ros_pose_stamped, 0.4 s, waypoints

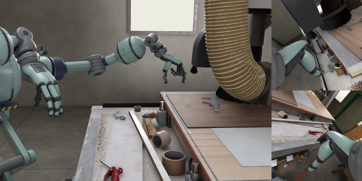R 450 51 168, 0 0 -100, 100 0 0, 96, tips 15 -12 123, 21 106 124, 4 106 125, -13 107 122. L 434 751 141, 10 -4 -99, -70 -71 -4, 47, tips 15 -5 124, 15 -89 125, 6 -44 74, -10 -40 66. Camera 1225 -433 439, -64 73 -24, 75 66 1
right_pose: {position: {x: 0.4499, y: 0.0506, z: 0.1682}, orientation: {x: 0.707, y: 0.707, z: 0.000, w: 0.001}}
right_gripper: {position: 0.0960}
right_thumb: {thumb_x: 0.0149, thumb_y: -0.0120, thumb_z: 0.1231}
right_index: {index_x: 0.0211, index_y: 0.1056, index_z: 0.1242}
right_middle: {middle_x: 0.0039, middle_y: 0.1063, middle_z: 0.1253}
right_ring: {ring_x: -0.0126, ring_y: 0.1067, ring_z: 0.1216}
left_pose: {position: {x: 0.4344, y: 0.7507, z: 0.1413}, orientation: {x: 0.923, y: -0.381, z: 0.054, w: 0.002}}
left_gripper: {position: 0.0467}
left_thumb: {thumb_x: 0.0153, thumb_y: -0.0048, thumb_z: 0.1242}
left_index: {index_x: 0.0151, index_y: -0.0895, index_z: 0.1251}
left_middle: {middle_x: 0.0063, middle_y: -0.0435, middle_z: 0.0743}
left_ring: {ring_x: -0.0100, ring_y: -0.0404, ring_z: 0.0663}

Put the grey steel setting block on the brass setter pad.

right_pose: {position: {x: 0.4500, y: 0.0507, z: 0.1669}, orientation: {x: 0.707, y: 0.707, z: 0.000, w: 0.001}}
left_pose: {position: {x: 0.4474, y: 0.7363, z: 0.0315}, orientation: {x: 0.923, y: -0.380, z: 0.053, w: 0.002}}
left_gripper: {position: 0.0468}
left_thumb: {thumb_x: 0.0154, thumb_y: -0.0055, thumb_z: 0.1240}
left_index: {index_x: 0.0152, index_y: -0.0895, index_z: 0.1250}
left_middle: {middle_x: 0.0058, middle_y: -0.0435, middle_z: 0.0740}
left_ring: {ring_x: -0.0100, ring_y: -0.0404, ring_z: 0.0664}
